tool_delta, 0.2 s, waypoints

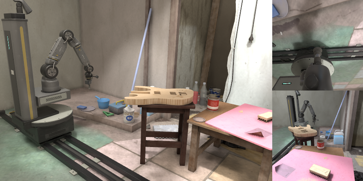R -434 569 2026, 0 100 0, 85 -1 -52, 40. Base. Camera 962, 1 27 96, 100 -2 0

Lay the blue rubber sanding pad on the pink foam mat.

R529458512501500497500 B500500500
